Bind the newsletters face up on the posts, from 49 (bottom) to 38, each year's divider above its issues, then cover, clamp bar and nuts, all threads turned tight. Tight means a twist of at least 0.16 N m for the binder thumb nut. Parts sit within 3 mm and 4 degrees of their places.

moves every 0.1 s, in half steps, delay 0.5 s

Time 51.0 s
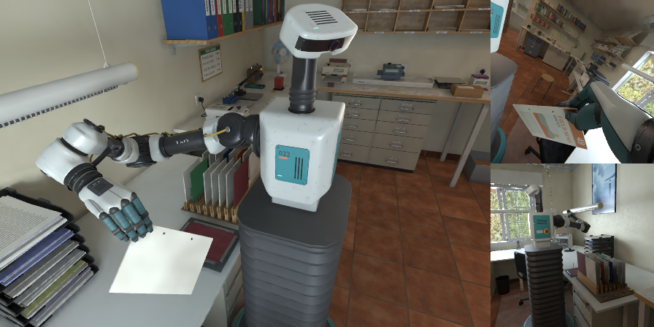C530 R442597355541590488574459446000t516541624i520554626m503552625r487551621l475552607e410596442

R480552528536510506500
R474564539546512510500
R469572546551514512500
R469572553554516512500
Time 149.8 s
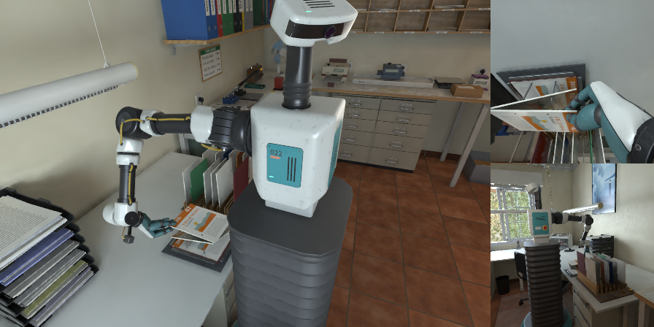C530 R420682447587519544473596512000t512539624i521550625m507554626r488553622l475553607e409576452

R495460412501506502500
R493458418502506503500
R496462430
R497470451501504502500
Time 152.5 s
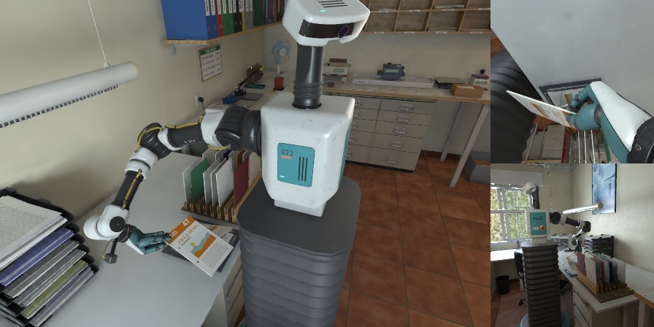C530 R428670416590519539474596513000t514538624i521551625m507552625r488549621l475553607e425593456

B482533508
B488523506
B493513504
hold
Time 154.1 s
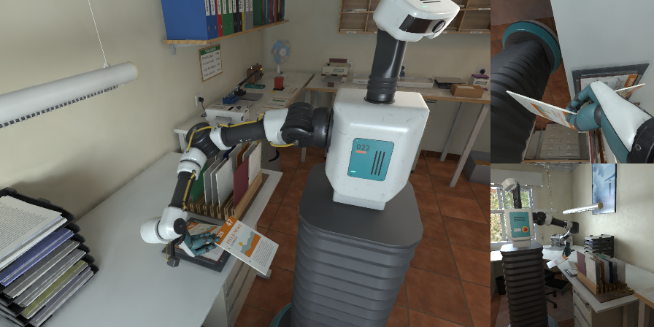C530 R468669414588520544473596511000t514538624i521551625m507552625r488549621l475553607e462593453

Rl502514500
Rl502514499
Rl501514498
Rl500513497
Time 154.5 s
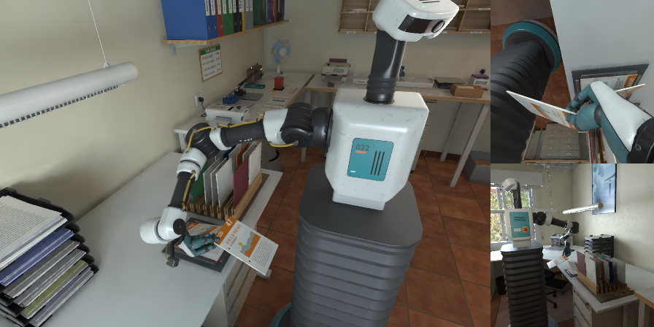C530 R467670413588519544473596511000t514538624i521551625m507552625r488549621l474562609e462593453

Rl499512497
hold
hold
R502500499
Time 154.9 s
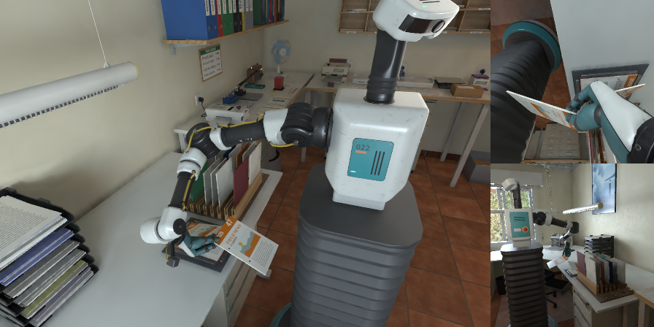C530 R467670413588519544473596511000t514538624i521551625m507552625r488549621l475579610e462593453

R499506498
R499514498
R501516497
R502514496
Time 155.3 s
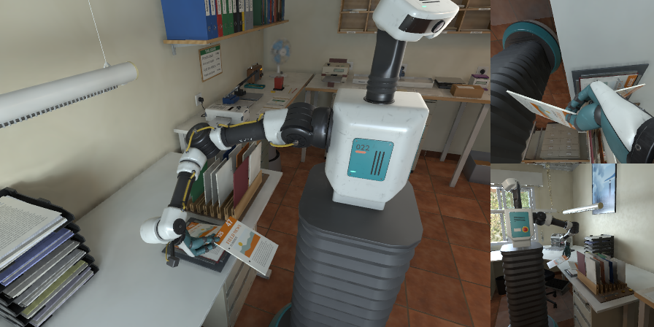C530 R467670413588519544473596511000t514538624i521551625m507552625r488549621l474594606e462593453

R502510496502498499500
R503506498
hold
hold
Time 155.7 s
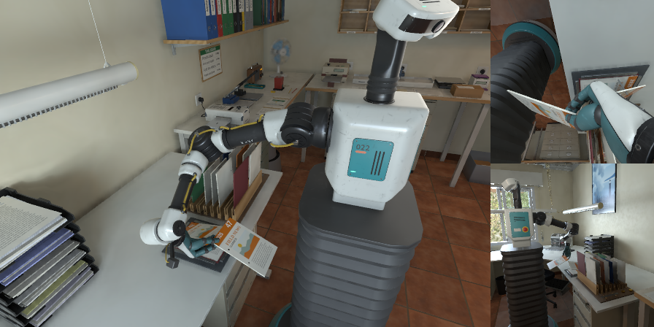C530 R467671413588520544473596511000t514538624i521551625m507551625r488549621l474595606e463598453

hold
R500496500
R499498503
R500500507
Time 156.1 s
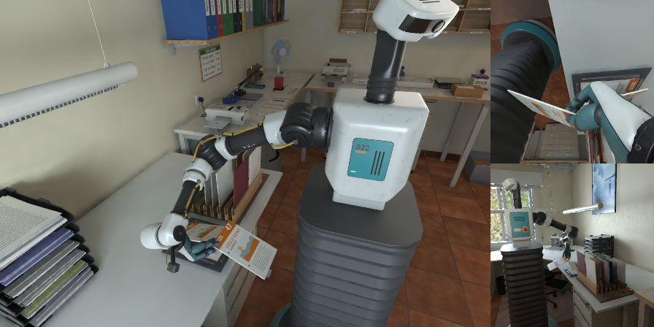C530 R467674413587519545473596512000t514538624i521551625m507551625r488549621l474595606e467605453

R499502510
R500502512
R500502512501502502500
R502500511
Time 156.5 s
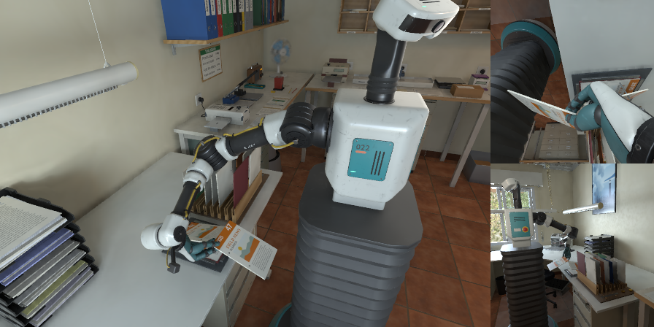C530 R467674413587519545473596512000t514538624i521550625m507551625r488549621l474595606e467605453

R502500508
R503498505
R505498504
R505498504
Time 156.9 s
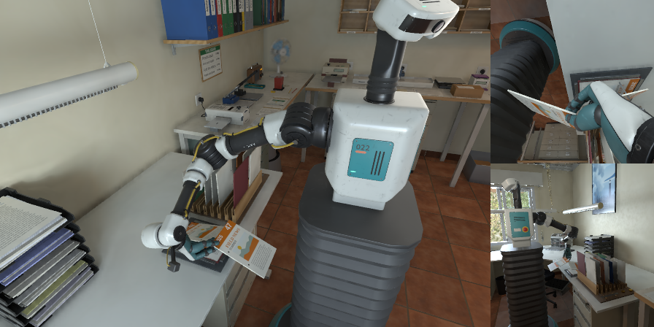C530 R466675415587519545473596512000t514538624i521551625m507551625r488549621l474595606e467604453

R505498504
R504496502
R504496502
hold
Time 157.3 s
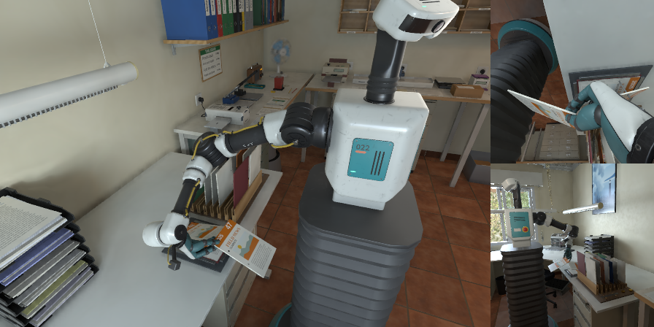C530 R466676417587519544473595512000t514538624i521551625m507551625r488549621l474595606e466602454

R503496501
R503496501
hold
hold
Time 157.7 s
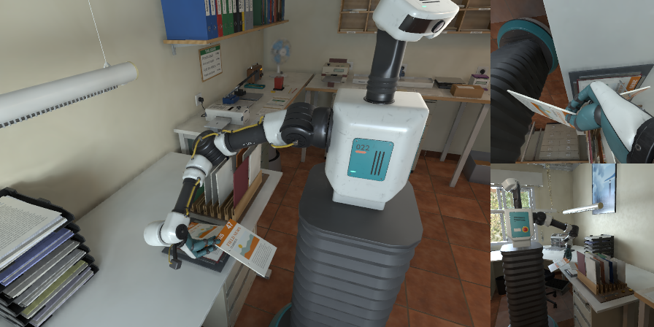C530 R467676417587520544473595512000t514538624i521550625m507551625r488549621l474595606e466601455

hold
hold
hold
R504498500
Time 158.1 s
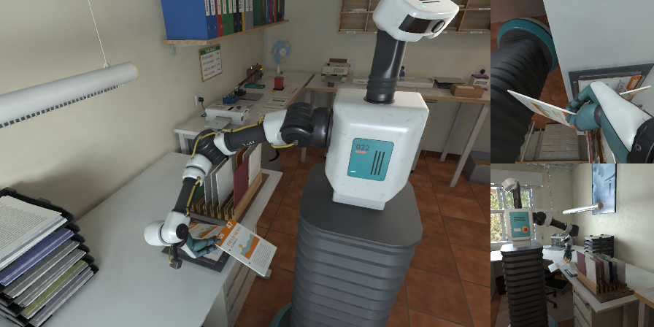C530 R467676418587520544472595512000t514538624i521550625m507551625r488549621l474595606e465600455

R504498500499498498500
R505498501
hold
R503498501l500504499
hold
Rl500506497
R500496496l499507496
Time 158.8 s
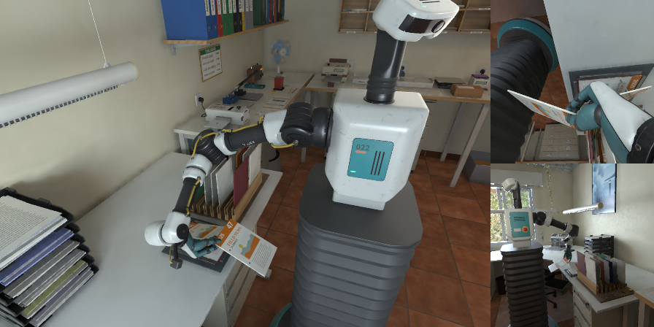C530 R467677418587519545473595512000t514538624i521550625m507551625r488549621l474595606e466601455

R499494491l499505497
R497492488l499501500
R498492489
R498494489
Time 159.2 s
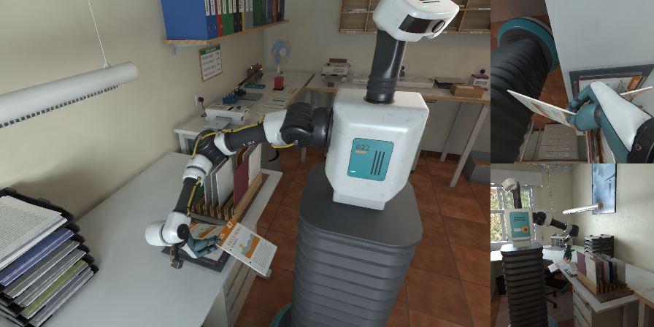C530 R468677418587519545473596511000t514538624i521550625m507551625r488549621l473598605e466601455

R499494491
hold
hold
R502496499
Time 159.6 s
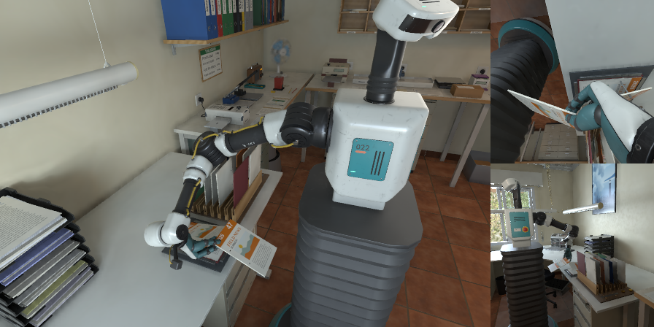C530 R467677417587519545473596511000t514538624i521550625m507551625r488549621l472604602e466602455

hold
hold
R502494499
R503490501
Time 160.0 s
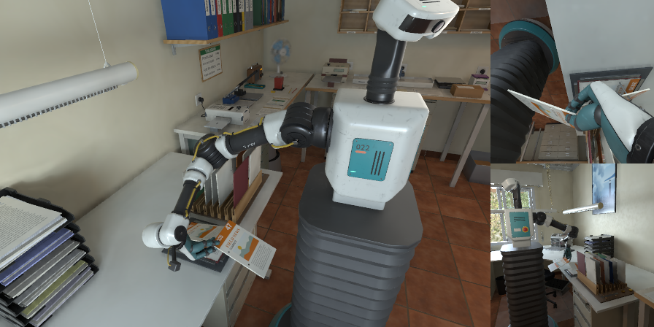C530 R466676415587519545473596511000t514538624i521550625m507551625r488549621l472602604e466604454

R500486504
R499484510
R499486514
R501488521
R500494523
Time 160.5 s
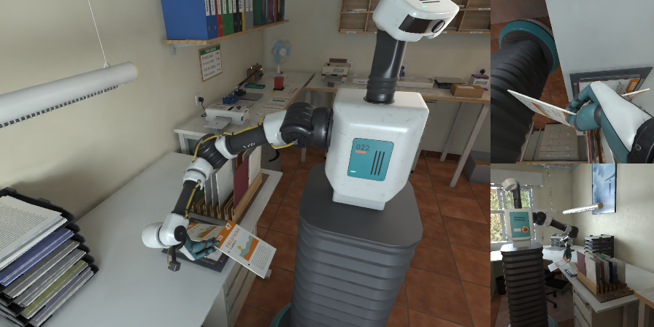C530 R466676415587519545473596511000t514538624i521550625m507551625r488549621l472602604e466604454

R500498523
R501502521
R502504515
R502506511
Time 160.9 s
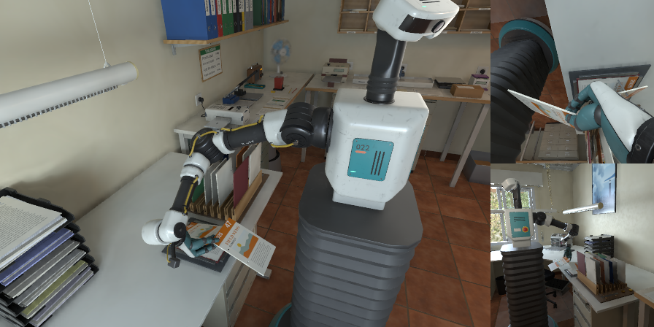C530 R466674417587519545473596511000t514538624i521550625m507551625r488549621l472602604e464597454

R504506507
R504504502
R503502501
R502502499
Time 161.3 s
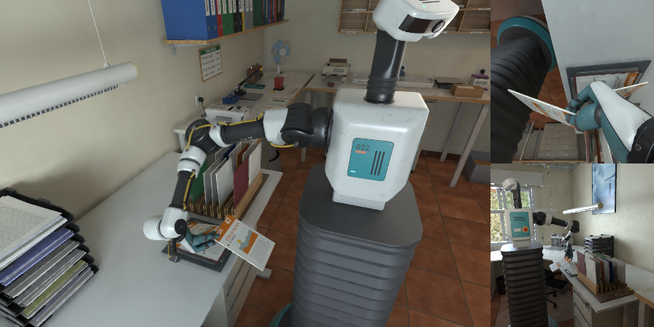C530 R466674422587519545473596511000t514538624i521550625m507551625r488549621l472602604e461590454

R502502499l500503498
R503502498l500506496
R503502498
R504502500l502504498
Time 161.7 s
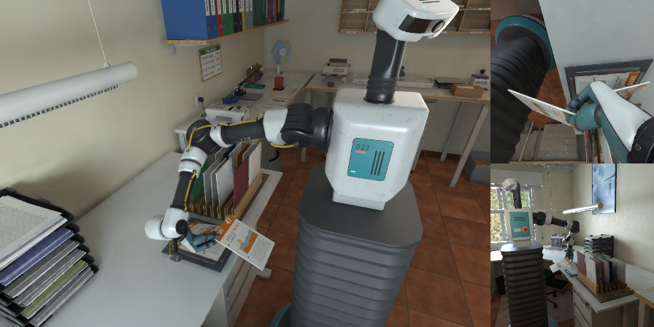C530 R466676423587519545473596511000t514538624i521550625m507551625r488549621l472602604e462592455

Rl504500500
Rl505498501
R503500498l505501499
hold
